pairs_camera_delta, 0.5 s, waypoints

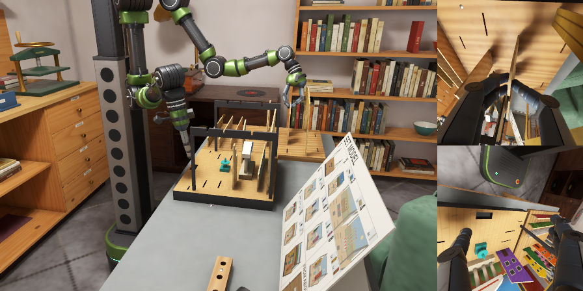R -112 -30 1146, 12 56 82, -18 -80 57, 126, tips 0 -75 145, 12 74 146, -12 74 146. L 328 -185 1482, -22 98 1, 96 22 -20, 0, tips 0 8 144, 12 -7 146, -12 -7 146. Base. Camera 529, 0 -93 -38

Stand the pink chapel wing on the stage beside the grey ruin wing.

R: position x=+0 y=+0 z=+0 index index_x=+0 index_y=+0 index_z=+0 middle middle_x=+0 middle_y=+0 middle_z=+0 | L: position x=-2 y=-30 z=-14 rotation rx=+0.8 ry=+0.1 rz=-0.2 thumb thumb_x=+0 thumb_y=-24 thumb_z=-15 index index_x=+0 index_y=+22 index_z=-12 middle middle_x=+0 middle_y=+20 middle_z=-11 | base forward=+0 left=+0 turn_left=+0.0
